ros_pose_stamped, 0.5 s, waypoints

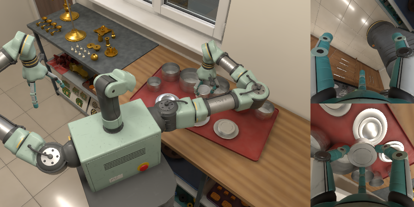R 238 -540 969, 0 0 -100, 73 68 0, 68, tips 0 -42 146, 37 21 146, -37 21 146. L 412 185 1117, 0 0 -100, 0 -100 0, 142, tips 0 82 147, 71 -41 147, -71 -41 147. Base. Camera -542 122 1919, 61 -30 -73, -44 -90 0
right_pose: {position: {x: 0.2383, y: -0.5401, z: 0.9690}, orientation: {x: -0.399, y: -0.917, z: -0.001, w: 0.002}}
right_gripper: {position: 0.0684}
right_thumb: {thumb_x: 0.0000, thumb_y: -0.0419, thumb_z: 0.1460}
right_index: {index_x: 0.0372, index_y: 0.0205, index_z: 0.1461}
right_middle: {middle_x: -0.0369, middle_y: 0.0208, middle_z: 0.1460}
left_pose: {position: {x: 0.4120, y: 0.1855, z: 1.1167}, orientation: {x: 1.000, y: 0.000, z: -0.001, w: 0.000}}
left_gripper: {position: 0.1421}
left_thumb: {thumb_x: 0.0000, thumb_y: 0.0820, thumb_z: 0.1466}
left_index: {index_x: 0.0711, index_y: -0.0410, index_z: 0.1465}
left_middle: {middle_x: -0.0711, middle_y: -0.0410, middle_z: 0.1465}
base: {forward: 0.0000, left: 0.0000, turn_left: 0.000}

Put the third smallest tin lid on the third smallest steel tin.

right_pose: {position: {x: 0.2592, y: -0.5291, z: 0.9822}, orientation: {x: -0.395, y: -0.918, z: -0.001, w: 0.003}}
right_gripper: {position: 0.0534}
right_thumb: {thumb_x: 0.0000, thumb_y: -0.0170, thumb_z: 0.1384}
right_index: {index_x: 0.0051, index_y: 0.0029, index_z: 0.1339}
right_middle: {middle_x: -0.0057, middle_y: 0.0034, middle_z: 0.1340}
left_pose: {position: {x: 0.4119, y: 0.1854, z: 1.1167}, orientation: {x: 1.000, y: 0.000, z: -0.001, w: 0.001}}
base: {forward: -0.0001, left: 0.0001, turn_left: 0.000}
